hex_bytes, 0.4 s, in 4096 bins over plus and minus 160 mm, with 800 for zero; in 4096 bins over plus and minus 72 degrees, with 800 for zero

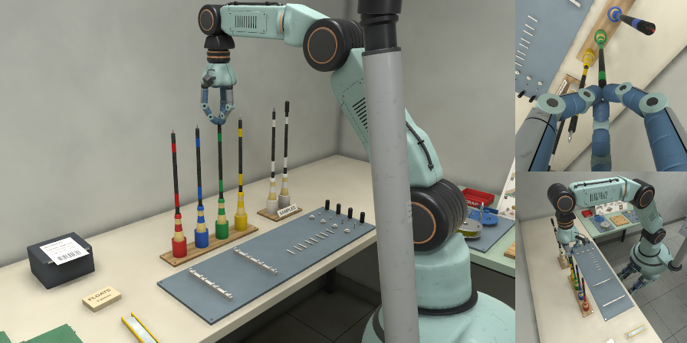R -100 249 1143, 0 100 2, -74 -1 68, 2, tips 0 -7 147, 8 5 146, -9 5 147. Base. Camera 603, 0 33 94, 100 -1 0

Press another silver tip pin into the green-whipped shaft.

7917AB6AC7FE7FF82BE1680078A80383A8288037C581E802800800800
